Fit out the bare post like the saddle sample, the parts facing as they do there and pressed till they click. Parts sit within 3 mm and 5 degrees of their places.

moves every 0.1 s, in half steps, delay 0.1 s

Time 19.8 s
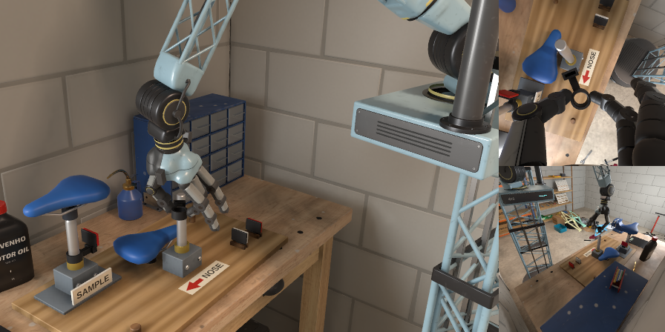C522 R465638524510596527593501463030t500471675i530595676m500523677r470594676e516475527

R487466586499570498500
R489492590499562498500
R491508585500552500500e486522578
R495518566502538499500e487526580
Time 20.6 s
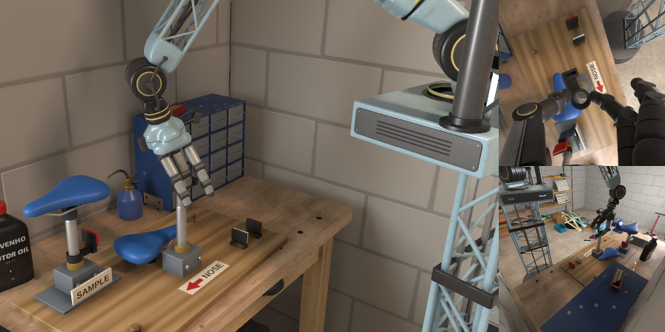C522 R462635549525596515553500415030t500471675i530595676m500523677r470594676e515478554

hold
hold
R504504499499500498500
R507508495496500495500e495516521
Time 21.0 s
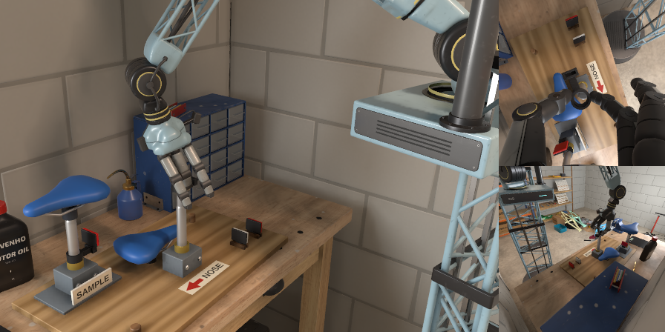C522 R462636549525596515553500415030t500471675i530595676m500523677r470594676e515479555

R507518495496500495500e492524535
R504526500497500497500e489530538
R503528501496500501500e492526535
R502528499496500506500e498518535
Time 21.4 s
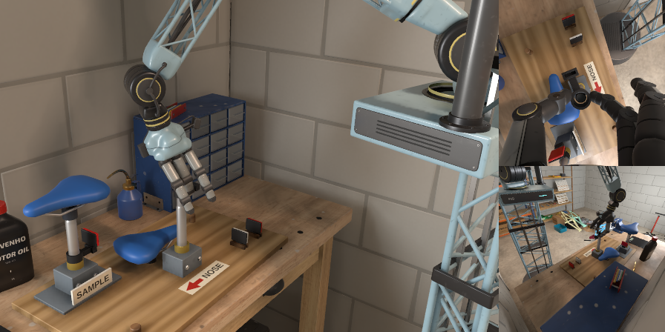C522 R463640548527595513553496415030t500471675i530595676m500523677r470594676e513484562

R503528503489500517500e514504555
R507530506480500531500e531488576
R507532508475498541500e539484586
R508532505474498544500
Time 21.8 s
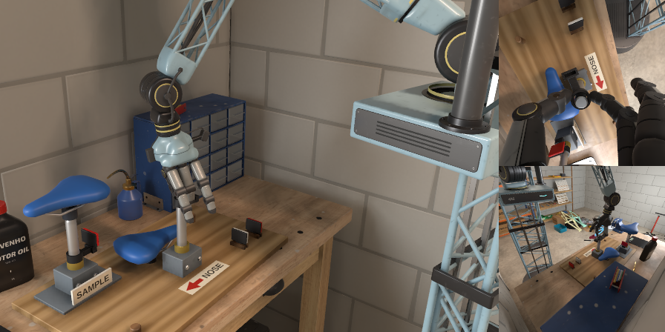C522 R463646549513599504553496415030t500471675i530595676m500523677r470594676e516484571

R506534504473500542500
R506534504472500540500
R506534504474500540500
R505532502476500539500
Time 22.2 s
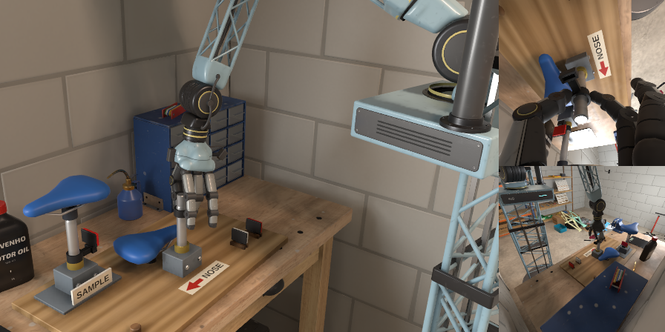C522 R464653549483597485555497416029t500471675i530595676m500523678r470594676e522482583

R505532502475498537500e485524501
R505532502477500536500e485540523
R504532505478500534500e485554533
R503536503486500525500e482556526
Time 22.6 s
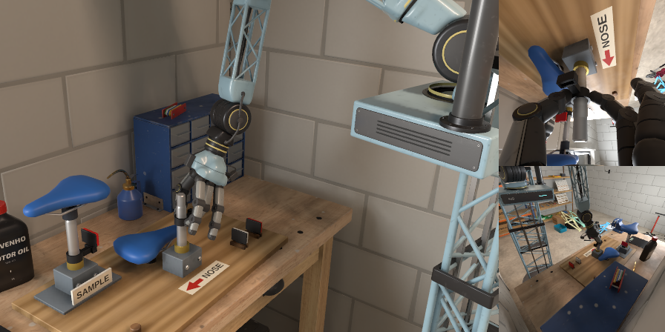C522 R465660549459586470555497417029t500471675i530595676m500523678r470594676e519487584

R500542500
R498546501
R498544501
R500530500
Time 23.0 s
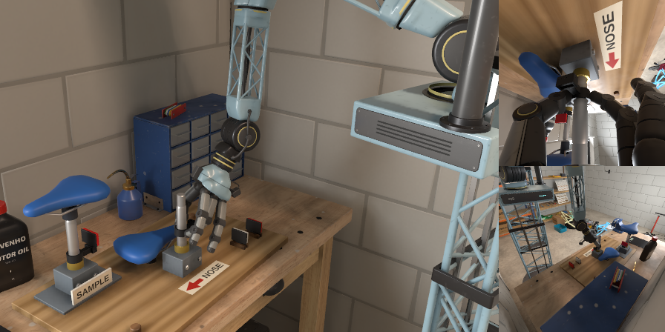C522 R465668549453581466555497417029t500471675i530595676m500523678r470594676e516497587

hold
hold
R499506498501504502500
R499512498501506502500t500522492i500503499m500466483r500503499
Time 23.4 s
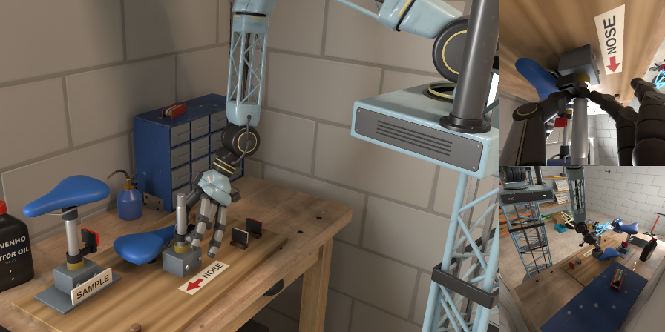C522 R465671549452581466555498416029t500471675i530595676m500523677r470594676e513501587

R499516498500506500500t500533485m500452470
R498518501t500534485i500501499m500451470r500501499
R498518501t500535484i500499500r500499500
R498516501i500498501r500498501
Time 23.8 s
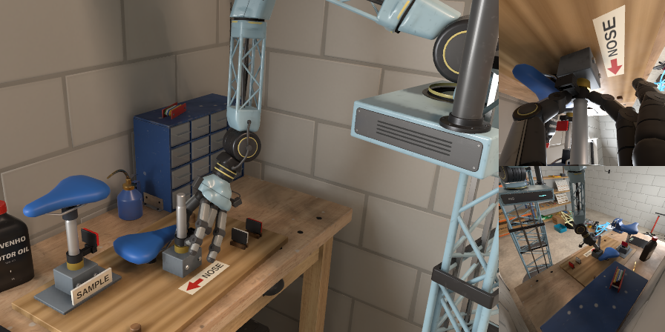C522 R465674549451581468552498415027t500472675i530596675m500522676r470596675e512503585

R500520500m500451471
R500524500
R497522499
R497520499
